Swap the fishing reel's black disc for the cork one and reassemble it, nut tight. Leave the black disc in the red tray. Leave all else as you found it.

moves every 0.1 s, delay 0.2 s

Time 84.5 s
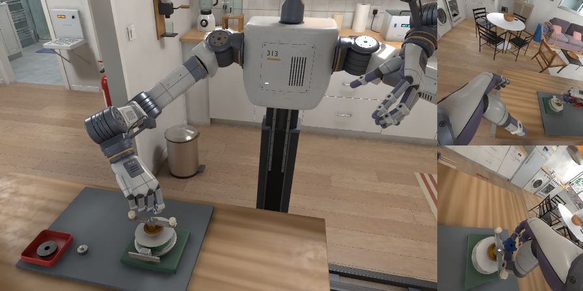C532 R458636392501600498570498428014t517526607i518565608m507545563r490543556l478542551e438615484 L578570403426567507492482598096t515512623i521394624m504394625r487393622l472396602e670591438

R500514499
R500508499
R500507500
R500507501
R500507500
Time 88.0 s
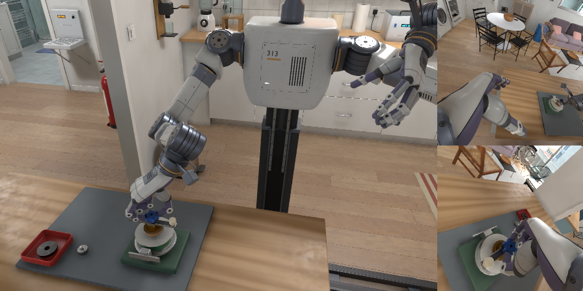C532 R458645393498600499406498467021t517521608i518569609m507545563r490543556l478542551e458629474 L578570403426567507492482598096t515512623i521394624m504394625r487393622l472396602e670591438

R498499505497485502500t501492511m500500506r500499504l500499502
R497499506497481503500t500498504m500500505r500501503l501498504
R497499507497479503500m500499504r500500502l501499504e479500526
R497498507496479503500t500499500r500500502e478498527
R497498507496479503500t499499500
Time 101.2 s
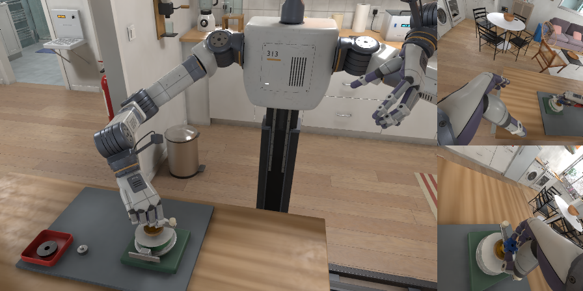C532 R458647392502600499561498421014t516526606i518565607m507543571r490540563l479539557e435615489 L578570403426567507492482598096t515512623i521394624m504394625r487393622l472396602e670591438

R499500500500516500500t502509496i502488495m500500497r500500497l500500498
R499500500500522500500t502510495i502487494m500500497l500500498
R499500501500529500500t502511494i502486493m500500497r500501497l500500498
R499500501500533500500m500500497l500501498
R499500501500536500500
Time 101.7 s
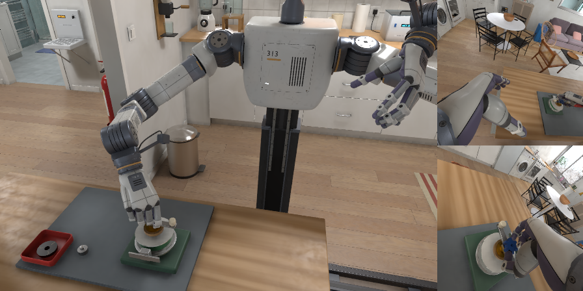C532 R458646392501600498546498411013t516526607i518565608m507543567r490540559l479540554e434615492 L578570403426567506492482598096t515512623i521394624m504394625r487393622l472396602e670591438

R499500501501536500500t501507496i502490496m500501498r499501498l500501499
R499500501501536500500t501508496i502489495l500501499
R499500501500536500500t502509495i502487494m500501499r499501499
R499501501500536500500t502511494i502486493r500502499
R499501501500537500500
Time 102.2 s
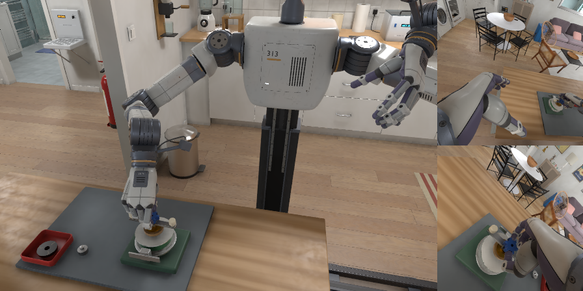C532 R458646392500600498485498401013t516527607i518565608m507544563r490542556l478541551e435619493 L578570403426567507492482598096t515512623i521394624m504394625r487393622l472396602e670591438

R499500501500537500500t503513493i503484493e516507480
R499500501500535500500
R499500501500526500500
R499500501500518500500
R499501501501513499500
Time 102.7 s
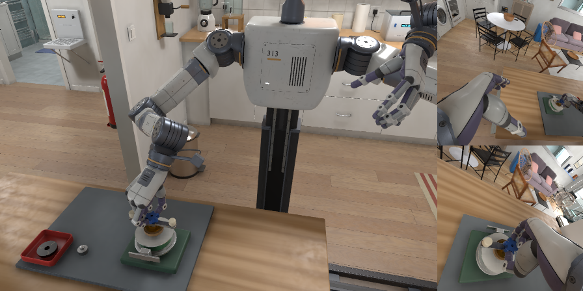C532 R458646392498600498433498425013t515527607i518564608m507545563r490543556l478541551e443622485 L578570403426567507492482598096t515512623i521394624m504394625r487393622l472396602e670591438

R499501501501513499500
R499501501501513499500
R500501501500512500500t505514493i502484493
R500501501500512500500
R500500502500512500500
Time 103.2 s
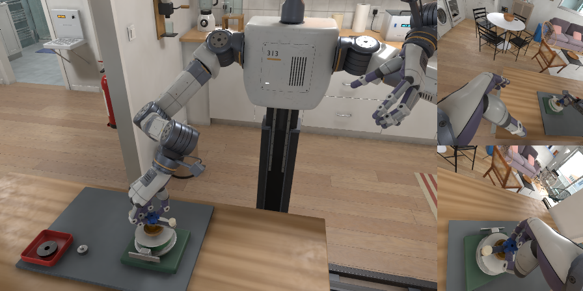C532 R458646392498600499420498440013t514527607i518564608m507545563r490543556l478541551e446623481 L578570403426567507492482598096t515512623i521394624m504394625r487393622l472396602e671591438

R500500502501513499500
R500500502501512499500
R500500502501512499500
R500500502500511499500t506514492
R500500501500499500500
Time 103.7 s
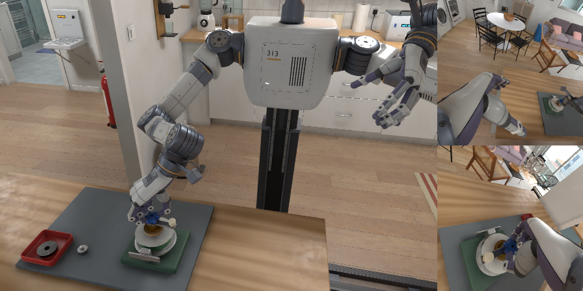C532 R458646392498600499410498457011t514528607i518563608m507545563r490543556l478541551e450624477 L578570402426567507492482598096t515512623i521394624m504394625r487393622l472396602e671591438

hold
hold
hold
hold
Rt504512495i502486495
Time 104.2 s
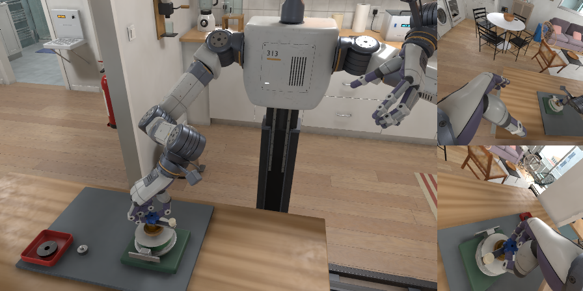C532 R458646392497600498409497459011t516528607i518563608m507545563r490543556l478541551e451624477 L578570403426567507492482598096t515512623i521394624m504394625r487393622l472396602e670591438

Rt502505498i501494498
Rt500499500i500501500
Rt500497500i500503500
Rt500495500i500505500
Rt499487501i498515499m500499504r500498504l500500502
R500499500t497480510i497524508m500498507l500499503
Rt498483510i497515508m500499509r500498507l501498506
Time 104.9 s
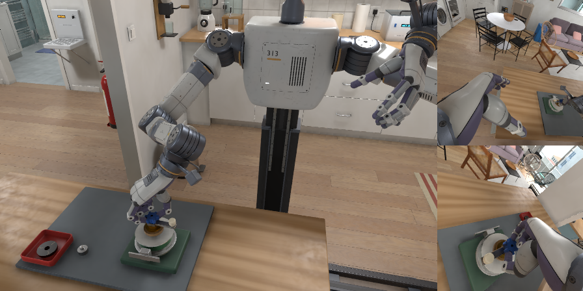C532 R458646392498600499409497460018t515524608i518567609m507545563r490543556l478541551e451624477 L578570403426567507492482598096t515512623i521394624m504394625r487393622l472396602e670591438

Rt499494504i499506506r500500504
Rt500501500i500498501m500501504r500500504l500500503
Rr500500502l500500502
Rt501502500m500500502r500500502l500500502
Rt502501500
